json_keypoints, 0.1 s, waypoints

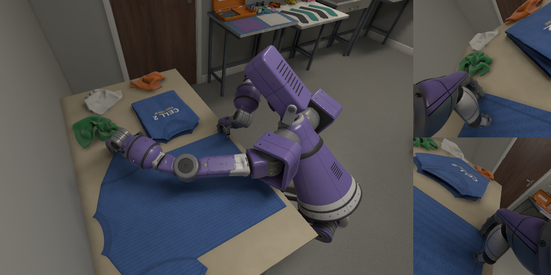R 411 62 816, 2 0 -100, 94 -35 2, 40, tips 15 19 124, 21 73 125, 4 75 125, -12 74 122. L 702 484 816, 2 0 -100, -100 5 -2, 43, tips 15 -18 124, 21 -75 125, 4 -76 125, -12 -76 122. Base. Camera -68 773 1697, 44 -53 -73, -76 -65 2
{"right": {"points": [408.6, 62.6, 936.3, 383.1, 72.7, 815.7, 439.5, 51.9, 817.0], "thumb": [14.8, 19.0, 124.3], "index": [20.8, 73.4, 125.1], "middle": [4.3, 74.6, 125.2], "ring": [-12.2, 74.4, 121.7]}, "left": {"points": [698.8, 483.9, 935.6, 670.0, 485.6, 814.9, 733.0, 482.6, 816.4], "thumb": [14.6, -17.5, 123.8], "index": [20.8, -75.0, 125.0], "middle": [3.9, -76.1, 125.0], "ring": [-12.1, -76.1, 121.6]}, "base": [0.0, 0.0, 0.000]}

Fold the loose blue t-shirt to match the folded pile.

{"right": {"points": [406.3, 63.4, 933.4, 399.2, 66.6, 813.3, 418.0, 59.7, 813.7], "thumb": [18.5, 57.1, 111.1], "index": [19.8, 52.0, 119.4], "middle": [4.3, 61.9, 121.4], "ring": [-12.2, 67.5, 121.7]}, "left": {"points": [696.7, 484.7, 931.6, 689.4, 485.4, 811.4, 709.5, 484.5, 811.9], "thumb": [19.2, -57.7, 111.1], "index": [20.8, -51.9, 119.3], "middle": [3.9, -62.7, 121.8], "ring": [-12.1, -68.6, 121.6]}, "base": [-0.1, 0.4, -0.001]}
